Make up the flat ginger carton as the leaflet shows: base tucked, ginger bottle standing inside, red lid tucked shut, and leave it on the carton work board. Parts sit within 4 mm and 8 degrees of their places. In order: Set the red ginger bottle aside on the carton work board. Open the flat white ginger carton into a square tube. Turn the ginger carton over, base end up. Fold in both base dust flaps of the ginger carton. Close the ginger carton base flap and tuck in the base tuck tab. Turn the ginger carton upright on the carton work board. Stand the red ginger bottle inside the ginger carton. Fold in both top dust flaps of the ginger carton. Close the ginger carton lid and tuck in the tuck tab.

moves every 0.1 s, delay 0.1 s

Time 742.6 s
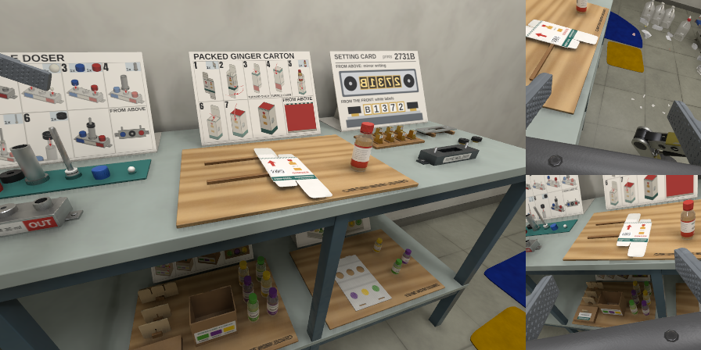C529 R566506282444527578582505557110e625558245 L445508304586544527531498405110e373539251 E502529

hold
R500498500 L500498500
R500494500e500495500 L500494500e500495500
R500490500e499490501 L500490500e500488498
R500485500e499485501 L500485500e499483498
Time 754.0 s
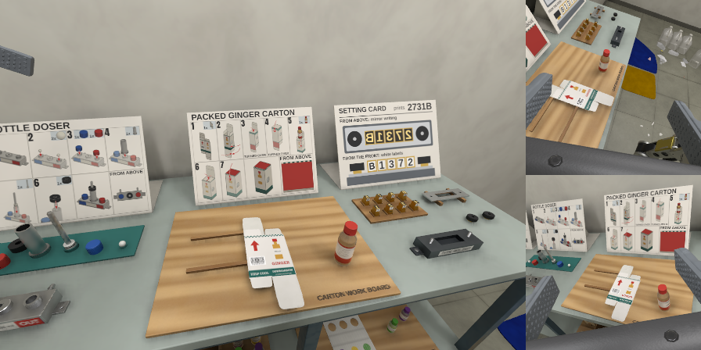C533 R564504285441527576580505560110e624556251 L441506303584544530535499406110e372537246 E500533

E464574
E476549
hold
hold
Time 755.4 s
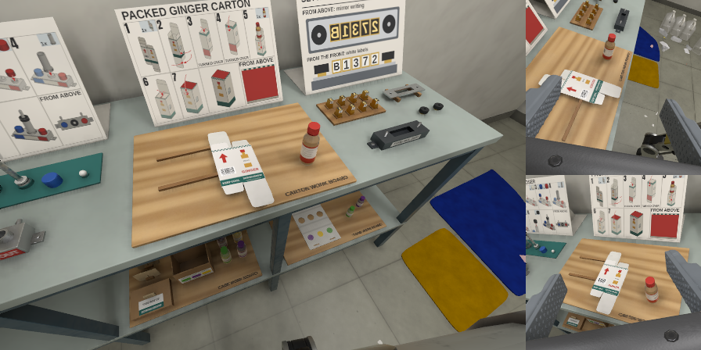C551 R551509315434541562570504571094e619551271 L437519306578550538545499411094e371536233 E491551

R491530539493501492500 L514548523498503504500
R492530536494501492493e502484506 L514548523498502504495
R492532532495500493500 L515547523498502505500
R492534527495500493491 L515547524499503505495
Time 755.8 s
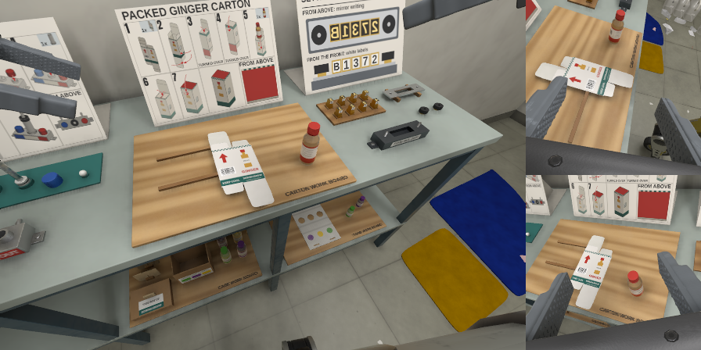C551 R547522332440555558570502571081e621543271 L444541316576556533540499409084e374545241 E491551

R493538519495500493500 L514547523499503505500
R494541511495501494490 L514548523498503505495
R494545502495501495500 L515547523498502505500
R494548495496500496494 L515547522499502505496
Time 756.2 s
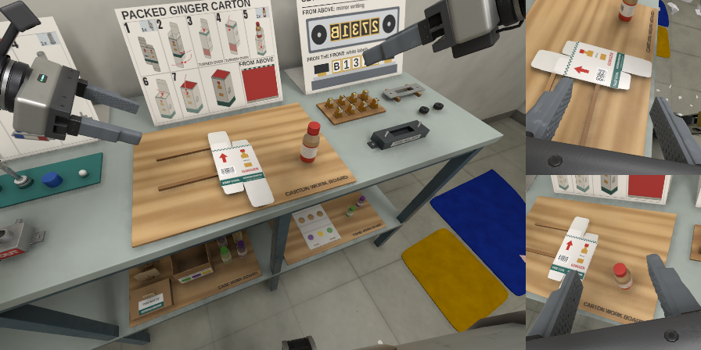C551 R543542341447567552571501571062e618548275 L451564328573563527535500406074e382556254 E491551

R493549495497500496500 L516547520499502504500
R491548499497500496500 L518547517499502504500
R488546506497500496500 L520547514499502503500
R487542511497500497500 L521543510499501502500
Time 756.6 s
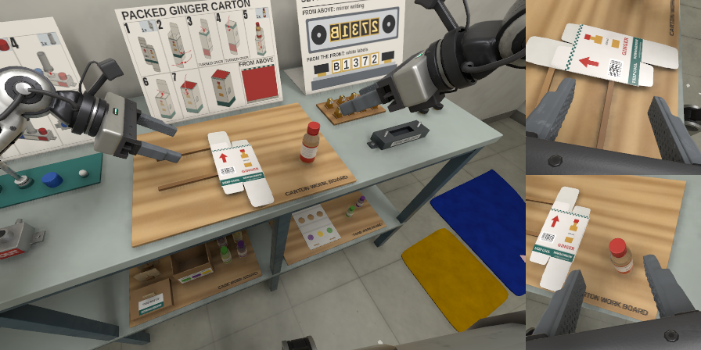C551 R540561340451572549571500571056e618552272 L458583336570568524532500405070e389561259 E491551

R491526507 L514526505
R497508502 L504508501500500501500
hold
hold
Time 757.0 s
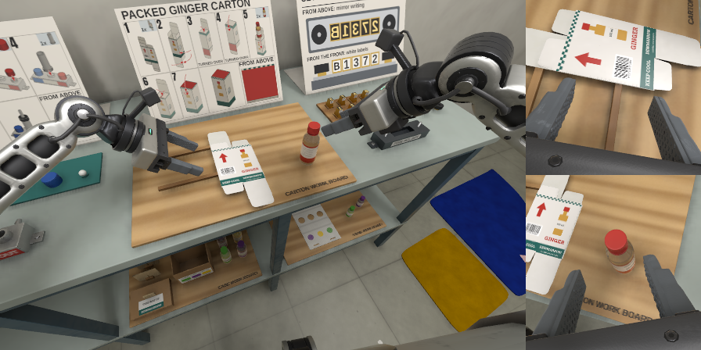C551 R536573343452574547571500571056e614558274 L464595338568569522531500405070e394566262 E491551

L507515503
L514528506
L516529506
L515522506
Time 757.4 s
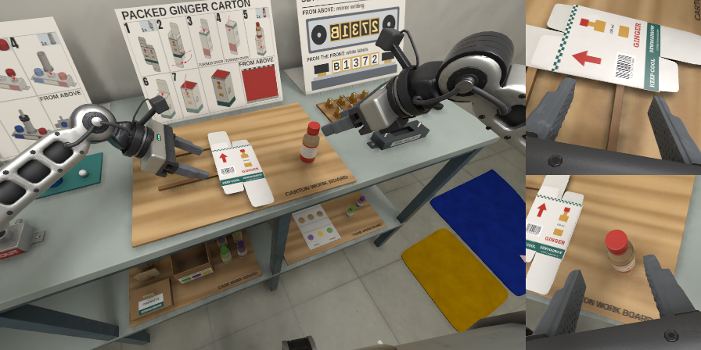C551 R536572343452574547571500571056e614558274 L467601340568570522531500405070e397569263 E491551

L514513505
L513505504
L513501504
L513500505
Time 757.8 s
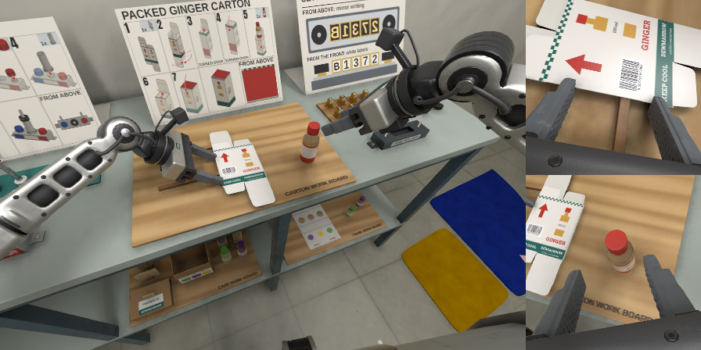C551 R536572343452574547571500571056e614558274 L474608342569569522531500405070e402572267 E491551

L513500505
L513499504
L507499502
hold
